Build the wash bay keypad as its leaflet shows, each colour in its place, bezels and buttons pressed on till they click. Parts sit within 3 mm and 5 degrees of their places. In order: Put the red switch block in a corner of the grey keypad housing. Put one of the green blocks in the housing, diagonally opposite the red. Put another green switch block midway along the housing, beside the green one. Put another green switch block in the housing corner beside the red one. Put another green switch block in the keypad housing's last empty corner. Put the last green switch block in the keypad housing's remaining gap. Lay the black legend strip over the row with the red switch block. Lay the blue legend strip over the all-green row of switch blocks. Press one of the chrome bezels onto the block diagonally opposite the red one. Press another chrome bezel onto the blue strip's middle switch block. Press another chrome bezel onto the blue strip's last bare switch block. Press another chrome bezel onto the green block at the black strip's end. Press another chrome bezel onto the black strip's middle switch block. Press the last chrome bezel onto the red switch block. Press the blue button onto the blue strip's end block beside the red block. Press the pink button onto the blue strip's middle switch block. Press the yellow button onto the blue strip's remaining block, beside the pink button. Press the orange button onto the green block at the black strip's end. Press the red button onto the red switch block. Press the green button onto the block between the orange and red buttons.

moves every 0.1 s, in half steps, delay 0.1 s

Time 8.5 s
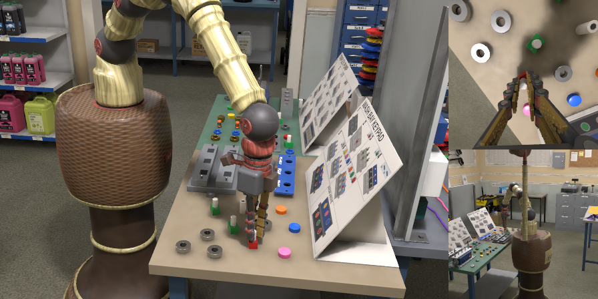C526 R521659468500600500552500585013e470527536

R500496502
hold
hold
hold
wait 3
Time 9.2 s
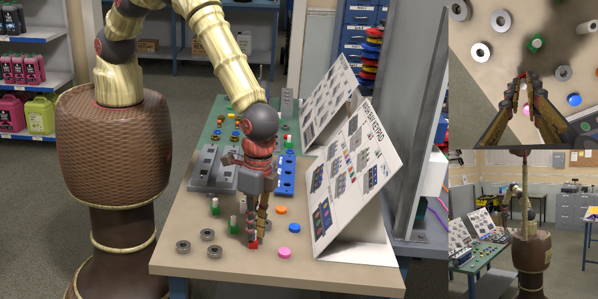C526 R521659468500600500552500585012e470527536

R499478504
R497458505
R495432513
R486422530
R473434557500502500500
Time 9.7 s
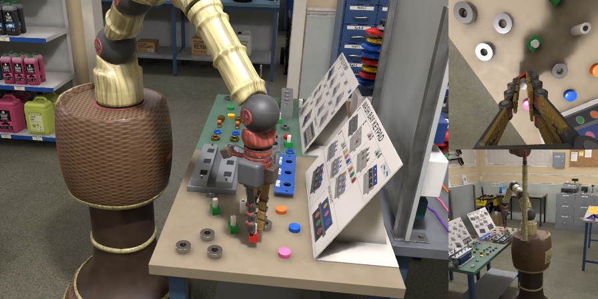C526 R521653469500600500552500585012e469523538

R460460585500504500500
R452482601
R453488604502504500500
R451490603
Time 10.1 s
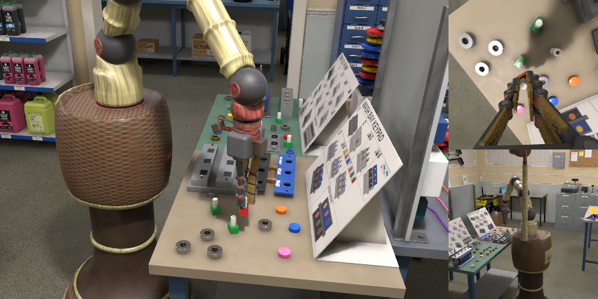C526 R514644483501600499554501584012e463509549

R451492603501504502500
R451490603501504502500
R453490604502504500500
R453490604502504500500
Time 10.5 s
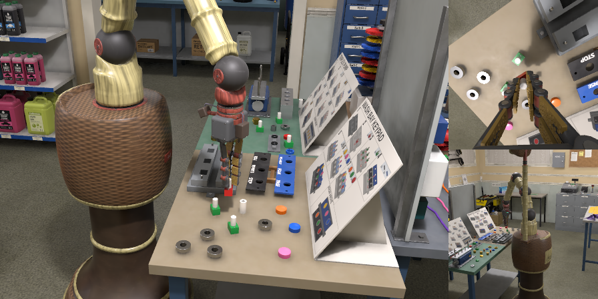C526 R505643504500600499556501583012e456499561

R451490603
R452490601502504500500
R452492601
R455496598502504500500
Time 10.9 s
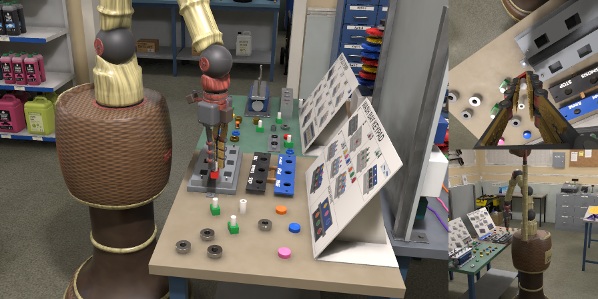C526 R496641524500600499558501582012e449491573

R459502591
R472516563
R485528533502502500500
R493524511
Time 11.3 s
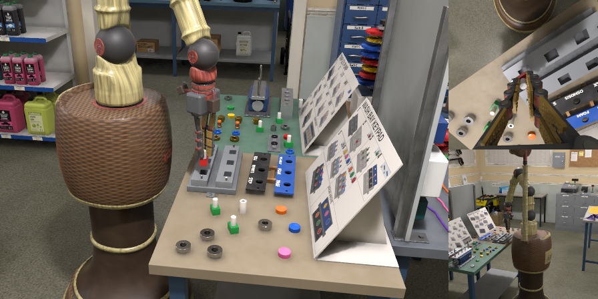C526 R488642541500600499559501580012e444487582

hold
hold
hold
hold
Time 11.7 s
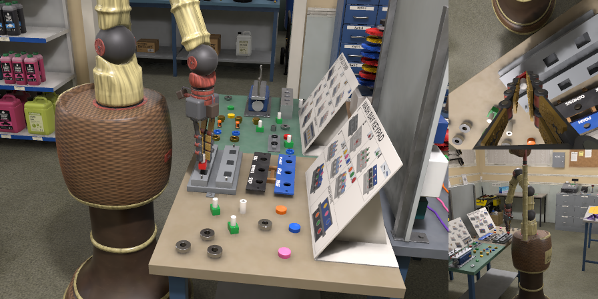C526 R487646543500600500560500580012e446489581

hold
hold
hold
hold
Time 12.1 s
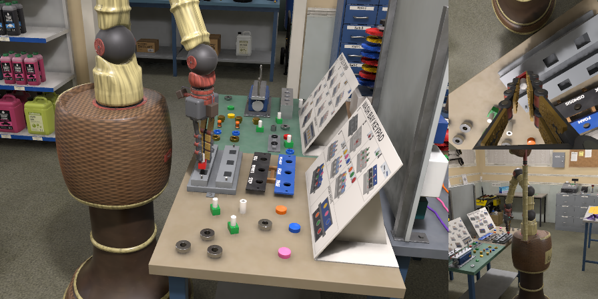C526 R487646543500600500560500580012e446489581

R498498500
hold
hold
hold
R502500500500496500500
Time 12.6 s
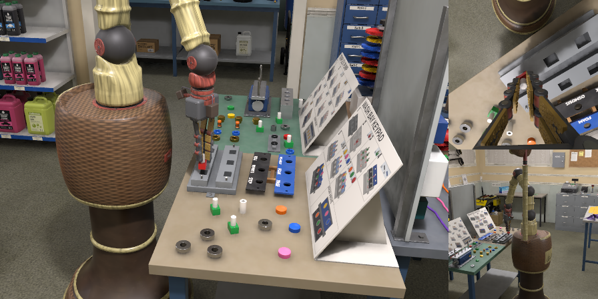C526 R487646542500600500560500580012e446489580

R504506499500492500500
R504508499
R500510500
R498510500
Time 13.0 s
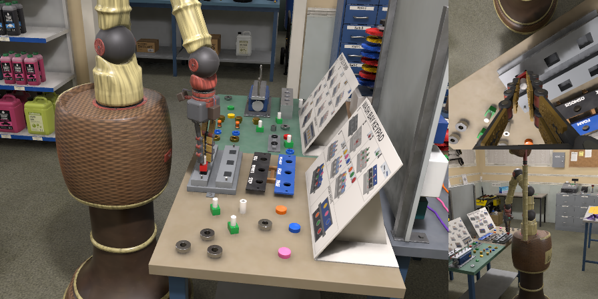C526 R488648542500600500557500582012e447490579

R498514501
R500520502
R500524502
R497530503
